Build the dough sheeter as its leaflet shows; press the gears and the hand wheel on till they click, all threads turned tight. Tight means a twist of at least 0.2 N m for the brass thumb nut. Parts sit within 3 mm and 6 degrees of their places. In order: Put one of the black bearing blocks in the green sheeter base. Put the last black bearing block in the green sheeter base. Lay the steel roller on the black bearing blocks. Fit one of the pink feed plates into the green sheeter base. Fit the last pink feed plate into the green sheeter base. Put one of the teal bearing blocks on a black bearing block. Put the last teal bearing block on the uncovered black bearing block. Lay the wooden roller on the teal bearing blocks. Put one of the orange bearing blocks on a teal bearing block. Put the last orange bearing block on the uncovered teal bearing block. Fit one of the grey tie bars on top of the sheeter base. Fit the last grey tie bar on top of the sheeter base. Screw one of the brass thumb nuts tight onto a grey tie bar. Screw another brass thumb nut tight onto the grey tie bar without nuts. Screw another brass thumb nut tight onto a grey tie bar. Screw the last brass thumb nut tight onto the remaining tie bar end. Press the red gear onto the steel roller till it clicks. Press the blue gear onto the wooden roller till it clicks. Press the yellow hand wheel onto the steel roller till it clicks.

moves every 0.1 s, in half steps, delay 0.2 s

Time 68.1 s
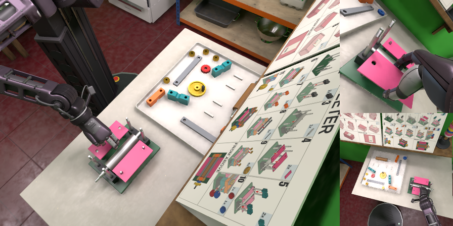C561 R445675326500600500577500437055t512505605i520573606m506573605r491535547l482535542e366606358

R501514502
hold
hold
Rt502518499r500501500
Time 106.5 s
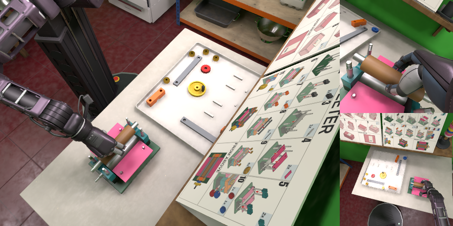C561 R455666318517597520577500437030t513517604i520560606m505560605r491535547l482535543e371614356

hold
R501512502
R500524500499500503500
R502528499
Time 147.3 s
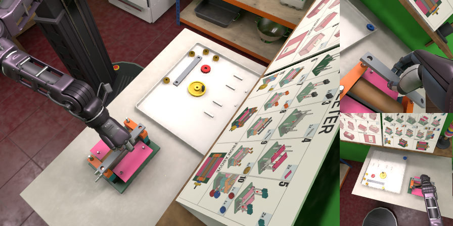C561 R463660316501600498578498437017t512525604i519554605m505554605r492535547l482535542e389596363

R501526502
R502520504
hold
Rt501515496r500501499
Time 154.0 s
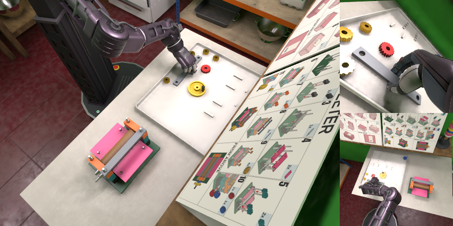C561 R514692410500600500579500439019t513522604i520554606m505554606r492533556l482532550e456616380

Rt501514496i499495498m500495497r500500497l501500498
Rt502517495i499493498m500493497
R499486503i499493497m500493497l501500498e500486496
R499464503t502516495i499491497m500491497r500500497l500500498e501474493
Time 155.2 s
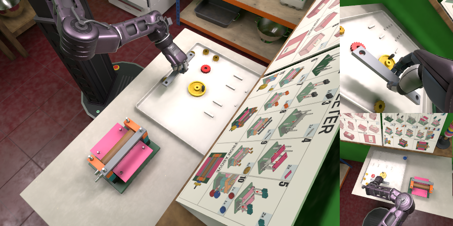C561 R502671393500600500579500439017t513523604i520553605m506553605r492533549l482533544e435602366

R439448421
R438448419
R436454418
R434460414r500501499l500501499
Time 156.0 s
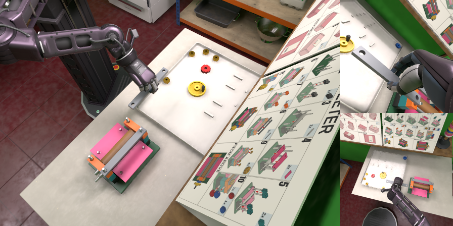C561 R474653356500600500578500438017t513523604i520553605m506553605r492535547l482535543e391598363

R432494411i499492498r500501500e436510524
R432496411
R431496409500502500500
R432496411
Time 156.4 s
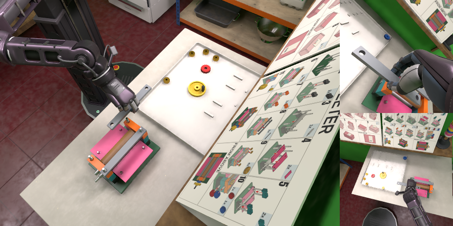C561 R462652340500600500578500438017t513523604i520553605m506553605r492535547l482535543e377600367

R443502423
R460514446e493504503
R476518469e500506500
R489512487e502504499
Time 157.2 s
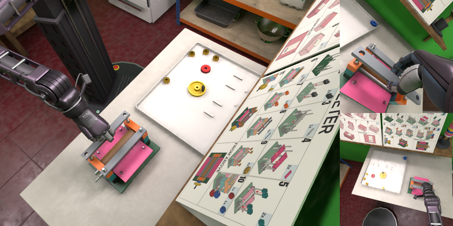C561 R449655323500600500578500437017t513523604i520553605m506553605r492536547l482535542e373600370

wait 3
R504500503
R504500505
hold
hold
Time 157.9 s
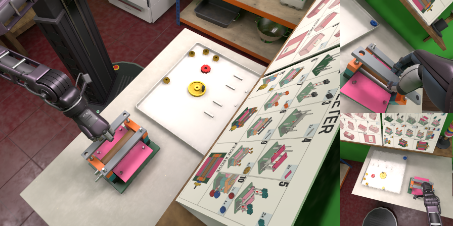C561 R449655323500600499578500437017t513523604i520553605m506553605r492536547l482535542e373600370

hold
R502506499
R502514499
R502518499
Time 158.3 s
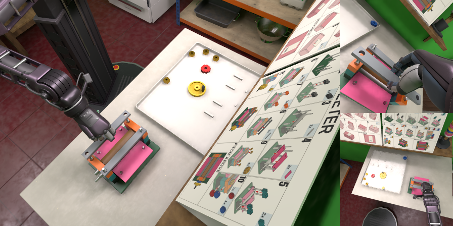C561 R449655323500600499578500437017t513523604i520553605m506553605r492536547l482535542e373600369

R501520502
R501520502
R501524502
R501526502
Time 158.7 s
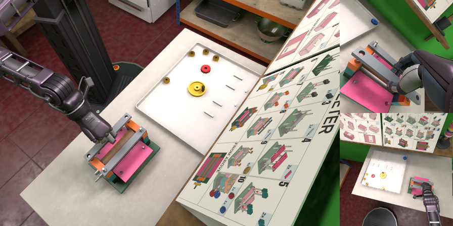C561 R449660322500600499578500437017t513523604i520553605m506553605r492536547l482535542e374600369

R501524502
R502516504t503516495m499491496
hold
hold
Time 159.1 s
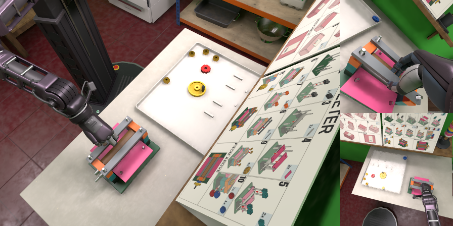C561 R449664322500600499578500437017t513523604i520553605m506553605r492536547l482535542e375600368

hold
R501498502t501513496i499494498m499494497
Rt500504499i500498499m500498499
Rt500499500i500501500m500501500
Rt500497500i500503500m500503500
Rt500495500i500505500m500505500
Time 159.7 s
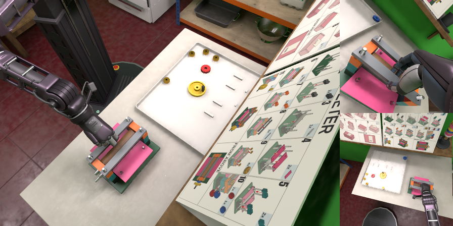C561 R449664322500600499578500437019t513522604i520554605m506554605r492536547l482535542e375600368

Rt500493500i500508500m500508500r500500503l500499503
Rt500496500r500499503
Rt499499500i500504500m500504500r500498506l501498505
Ri500501500r500499504l500500503
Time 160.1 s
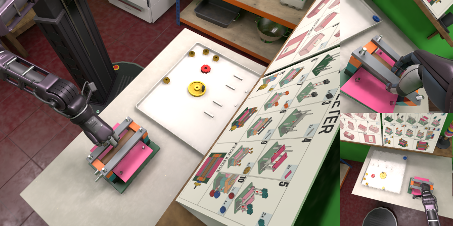C561 R449664322500600499578500437031t513517604i520560605m506560605r492536549l482535544e375600368

R501498502r500500503
R502494504r500500502l500500501
R503474505l500500501
R511458513
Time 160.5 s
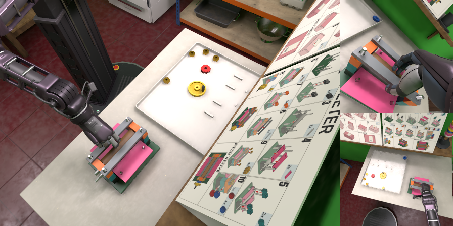C561 R449664322500600499578500437033t513517604i520562605m506562605r492534553l482534548e375600368

R535460536500498500500r500500501l500500501
R560474564500496500500e518500491
R578482582500494500500l501499502e535502485
R582486587500494500500l501499501e542500482
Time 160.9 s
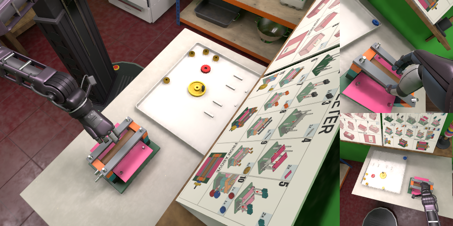C561 R455657329500600499578500438033t512517604i520562605m506562605r492534555l482534549e376599368

R582488587500492500500e552494479
R579494586501492502500e561494479
R579498586500494500500
R579502586500494500500
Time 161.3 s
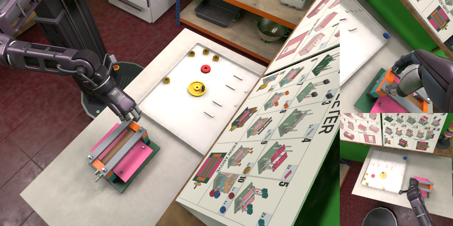C561 R469655344500600499581499441033t512517604i520562605m506562605r492534555l482533550e386599364

R580508588502494499500
R579514586502494499500
R579518586500494500500
R579522584500492500500
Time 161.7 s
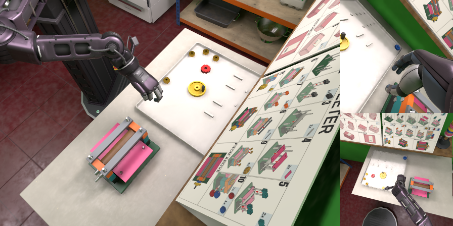C561 R487656363500600500583500445033t512517604i520562605m506562605r492534555l482533550e403597361

R578522582500492500500
R576522583500494500500e604498514
R576522583500494500500
R577522585500494500500
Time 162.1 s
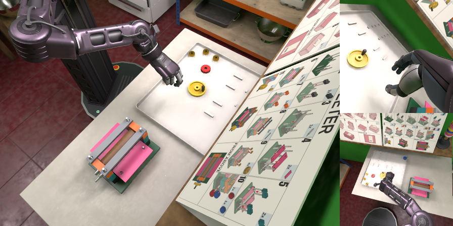C561 R503661379499600500586500449033t512517604i520562605m506562605r492534555l482533550e425597362

R576524583502494499500
R579524584502494499500
R576524583500494500500e591514551
R577522585499494498500e591512560
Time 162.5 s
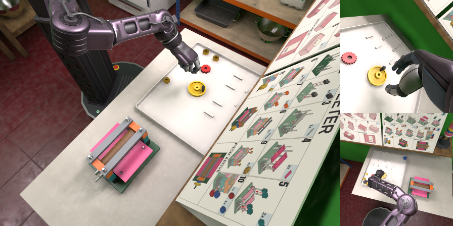C561 R517665394499600500588501452033t512517604i520562605m506562605r492534555l482533550e445599370

R577522585499492498500
R576522583
R575522581502494499500
R570524580502494499500
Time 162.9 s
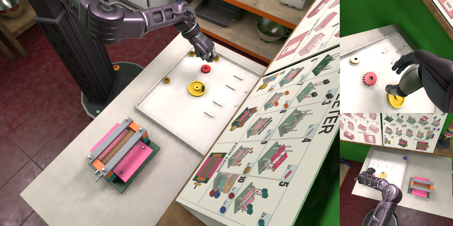C561 R532670410499600500590501456033t512517604i520562605m506562605r492534555l482533550e463603383

R550534558499494498500e543524561
R527540533
R511530513
R502512504
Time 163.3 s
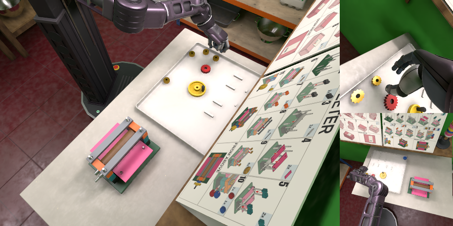C561 R545677424499600500591501459033t512517604i520562605m506562605r492534555l482533550e473608396

hold
hold
hold
hold
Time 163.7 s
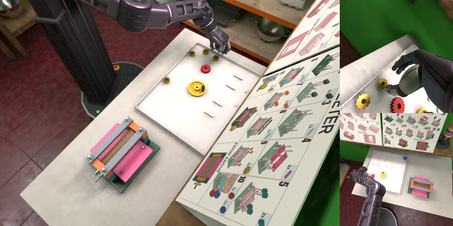C561 R546679425500600500591500460033t512517604i520562605m506562605r492534555l482533550e473609397

R496498502
R496498500
hold
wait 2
R497524504
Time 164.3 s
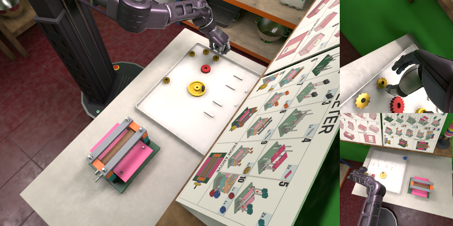C561 R545679424500600500591500460033t512517604i520562605m506562605r492534555l482533550e473609396

R497550504
R497564504
R499556503
R497534504
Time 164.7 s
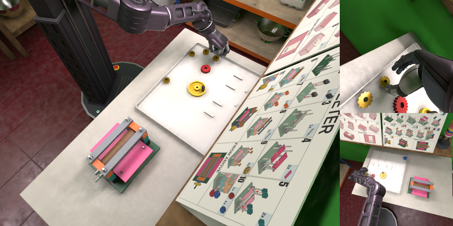C561 R545686425500600500591500459033t512517604i520562605m506562605r492534555l482533550e473614399

hold
hold
hold
Rt500505500i500495500m500495500
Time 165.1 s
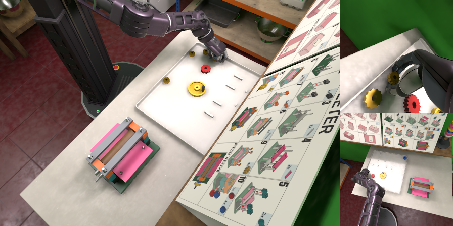C561 R545692425500600500591500460033t512517604i520562605m506562605r492534555l482533550e473617400

hold
Ri500494500m500495500
Rt500504500i500494500m500495500
Rt500504500i500494500m500495500
Rt500499500i499499500m500497500
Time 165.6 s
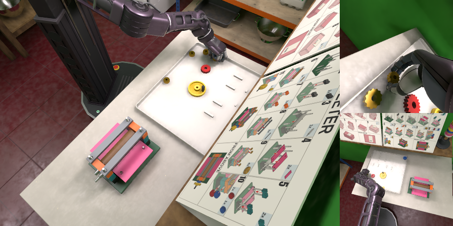C561 R545692425500600500591500460024t513521604i520557606m506557605r492534555l482533550e473617400

Rt501507499i499497499m500498499
Rt501514496i499495498m499496498r500500498l500500498
Rt502519494i499492497m499494497
Rt501517495r500500497
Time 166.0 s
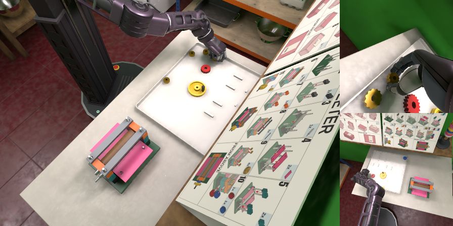C561 R545692425500600500591500460022t513521605i520555606m506555605r492534555l482533550e473617400

R499486503i498490497m500491497l501500498
R499464503r500500498e502472490
R499444498500494500500r500500498l501500498
R494438492500484500500
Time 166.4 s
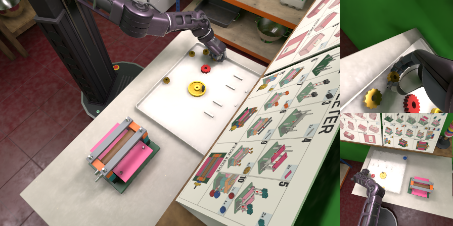C561 R545690425500600500591500459019t513523604i520555605m505555605r492534552l483533547e473615399

R489444487500472500500m500492497r500500498l500500498
R489456481500464500500
R488466479500462500500t501516495r500500498l500500498
R488468479500460500500
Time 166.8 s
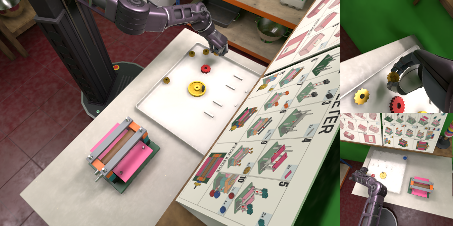C561 R544679423500600500596500472019t513523604i520555605m505555605r492534550l483533545e470608392

R489468481500460500500e478466468
R487470482500460500500r499501499l500501499
R486470480500460500500
R487470477500460500500
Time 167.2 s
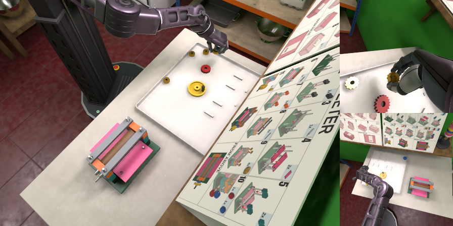C561 R542673418500600500600500499019t513523604i520555605m505555605r492534549l482533544e465602385

R488470479500462500500
R489470481500462500500t500516495r500501499l500501500
R488468479500460500500
R488468479500460500500
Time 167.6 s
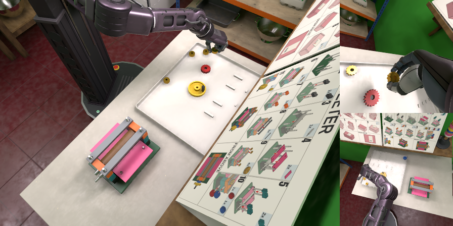C561 R539668414500600500597500526019t513523604i520555605m505555605r491534548l482534543e461597380

R486470480498460501500
R487470482498460501500
R487470482500460500500
R488470479500460500500
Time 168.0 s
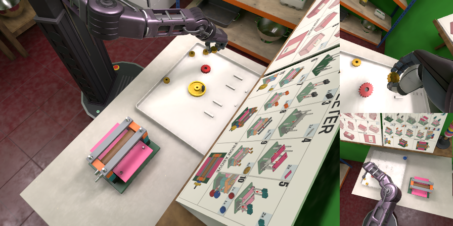C561 R537661409500600500586500551019t512523604i520555605m505555605r491535547l482535543e457599377

R488470479500460500500e500502500
R487470482500460500500e506500504
R487468482500460500500e510496506
R486470480500460500500
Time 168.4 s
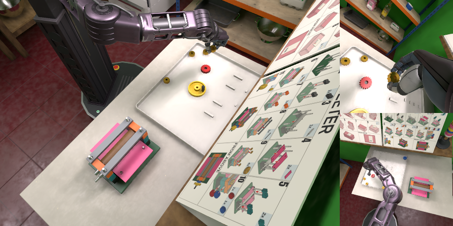C561 R535656405500600500569500572019t512523604i520555605m505555605r491535547l482535543e457600377

R490476485500468500500
R495488494500482500500
hold
hold
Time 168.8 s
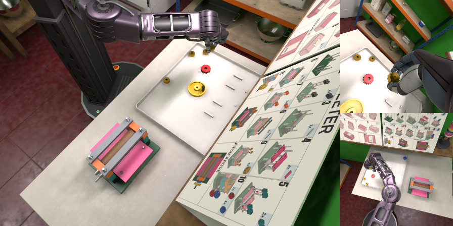C561 R533651401500600501550499587019t512523604i520555605m505555605r491535547l482535543e459599379

hold
B501498494
B503494483
B506490469
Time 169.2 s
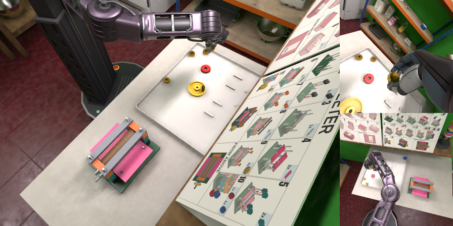C561 R533651400500600501549500587019t512523604i520555605m505555605r491535547l482535543e458599378

B507486457
B509482447
R496498502 B510479439
B511477432
